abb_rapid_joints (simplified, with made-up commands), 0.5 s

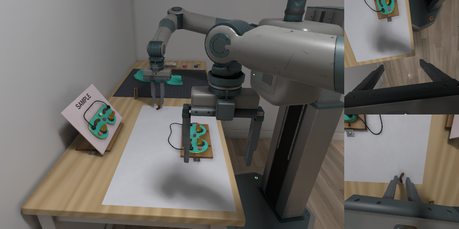R joints 104 44 -115 116 -87 71 -2, 537 -223 40, 0 1 -100, 95 -31 -1, 30. L joints 125 74 -113 121 -77 94 -57, 457 424 183, 0 0 -100, -97 24 0, 128. Torso joints 621. Base. Camera 621 823 516, -13 -88 -47, -99 15 0
T_ROB_R: MoveAbsJ [104.3,43.8,-115.2,116.2,-87.0,71.4,-2.3], v10, fine, tool0;
T_ROB_R: g_MoveTo 29.9;
T_ROB_L: MoveAbsJ [125.0,73.8,-113.1,121.4,-76.5,94.4,-57.5], v10, fine, tool0;
T_ROB_L: g_MoveTo 128.0;
Set_torso [620.9];
Set_base [0.0,0.0,0.0];

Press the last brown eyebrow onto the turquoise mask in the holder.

T_ROB_R: MoveAbsJ [103.7,43.6,-115.6,116.1,-88.0,71.2,-1.4], v20, fine, tool0;
